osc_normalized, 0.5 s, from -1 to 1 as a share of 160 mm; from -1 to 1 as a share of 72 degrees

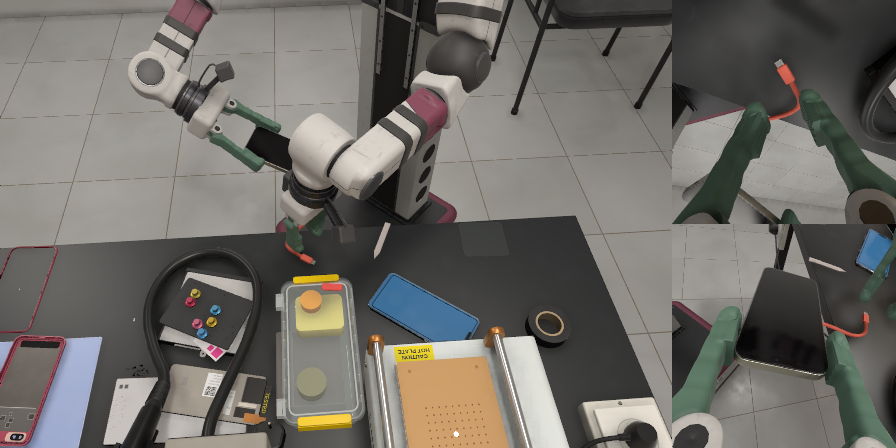R 381 41 93, -38 77 -52, 90 44 0, 71. L 455 206 59, 4 -16 -99, 100 -1 4, 28. Camera 813 581 755, -46 -40 -79, -65 76 0

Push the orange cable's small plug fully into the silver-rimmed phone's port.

[0.000, 0.000, 0.000, 0.000, 0.000, 0.000, -0.23, 0.041, 0.001, -0.076, 0.010, 0.027, 0.175, 0.44]
